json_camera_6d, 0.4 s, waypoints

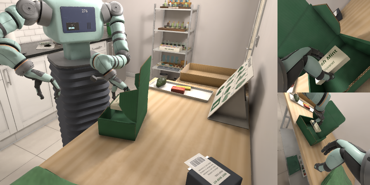R -342 14 737, 3 91 41, 100 -5 3, 40, tips 13 13 104, 18 65 105, 4 66 105. L -82 37 910, 2 91 41, -96 -10 27, 53, tips 13 -7 104, 19 -72 106, 3 -72 105. Base. Camera 528, 2 -91 -41
{"right": {"position": [-0.342, 0.014, 0.737], "rotation": [-0.054, -0.409, 0.911, 0.998, -0.054, 0.035], "gripper": 0.040, "thumb": [0.013, 0.013, 0.104], "index": [0.018, 0.065, 0.105], "middle": [0.004, 0.066, 0.105]}, "left": {"position": [-0.082, 0.037, 0.910], "rotation": [-0.287, 0.402, -0.870, -0.958, -0.101, 0.270], "gripper": 0.053, "thumb": [0.013, -0.007, 0.104], "index": [0.019, -0.072, 0.106], "middle": [0.003, -0.072, 0.105]}, "base": [0.000, 0.000, 0.000]}

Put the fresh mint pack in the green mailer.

{"right": {"position": [-0.343, 0.014, 0.738], "rotation": [-0.054, -0.410, 0.911, 0.998, -0.054, 0.035], "gripper": 0.040, "thumb": [0.012, 0.013, 0.104], "index": [0.018, 0.065, 0.105], "middle": [0.004, 0.066, 0.105]}, "left": {"position": [-0.065, 0.104, 0.893], "rotation": [-0.242, 0.391, -0.888, -0.970, -0.073, 0.232], "gripper": 0.038, "thumb": [0.014, -0.019, 0.104], "index": [0.018, -0.063, 0.105], "middle": [0.003, -0.067, 0.104]}, "base": [0.000, 0.000, 0.000]}
